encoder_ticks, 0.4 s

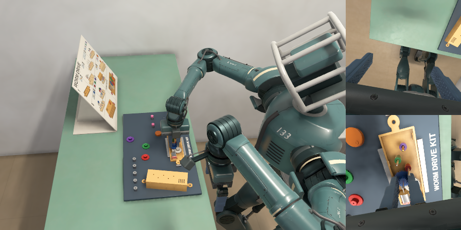R joints 82 56 -93 115 -98 83 -31, 406 -229 43, 0 0 -100, -100 0 0, 18. L joints 131 51 -97 111 -57 104 -118, 359 208 327, 0 0 -100, 0 -100 0, 110. Torso joints 341. Base. Camera 544 720 1047, -10 -74 -66, -99 11 2
2979,2686,994,3357,929,2997,1699,18,3540,2625,942,3309,1405,3227,711,110,341,0,0,2048

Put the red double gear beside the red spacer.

3006,2689,1015,3365,961,3030,1699,18,3540,2625,942,3309,1405,3227,711,110,341,0,0,2048
